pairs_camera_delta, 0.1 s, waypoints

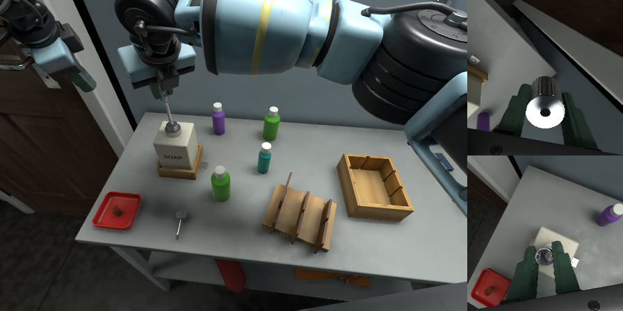R -147 -135 474, -24 24 94, 86 -40 32, 17. L -326 -167 496, -5 29 96, -48 -84 23, 34. Base. Head -8 50. Camera 522, 0 -64 -77

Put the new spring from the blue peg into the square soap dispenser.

R: position x=+0 y=+1 z=+2 rotation rx=-0.3 ry=+0.4 rz=+0.1 grip=-8 | L: position x=+0 y=+0 z=+0 rotation rx=-0.2 ry=+0.1 rz=-0.2 grip=-34 | base forward=+0 left=+0 turn_left=+0.0
